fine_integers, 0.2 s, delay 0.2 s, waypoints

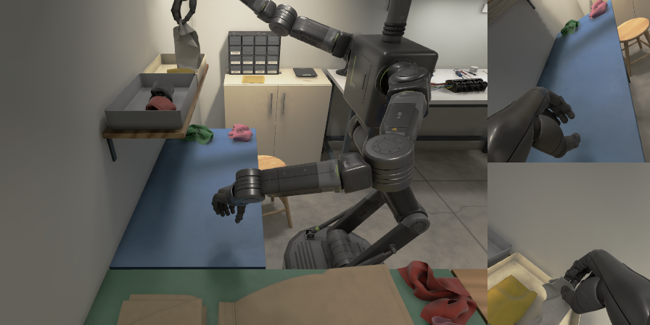R 713 -267 1352, 27 12 -95, 95 14 29, 1, tips 17 43 121, 21 59 125, 4 59 124, -13 55 122, -27 58 110. L 505 363 913, 2 -4 -100, -50 86 -5, 25, tips 15 -27 124, 21 -66 126, 4 -67 125, -13 -67 122, -27 -69 109. Base. Camera 480 1033 1538, -1 -84 -55, -100 1 0
71273,-26704,135170,19367,22639,4049,98,1657,4309,12126,2078,5928,12501,417,5886,12443,-1281,5511,12196,-2714,5781,10957,50456,36325,91266,-8125,30230,-707,2462,1500,-2703,12426,2112,-6645,12561,395,-6685,12539,-1272,-6728,12207,-2721,-6889,10900,0,0,0

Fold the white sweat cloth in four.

71389,-23619,137178,18895,22019,2691,0,1630,4787,11946,2052,5316,12301,425,5685,12358,-1282,5500,12194,-2704,5779,10958,50439,36355,91218,-8282,30145,-804,2469,1507,-2861,12427,2110,-6639,12559,402,-6513,12531,-1270,-6734,12204,-2708,-6733,10900,-15,12,-1
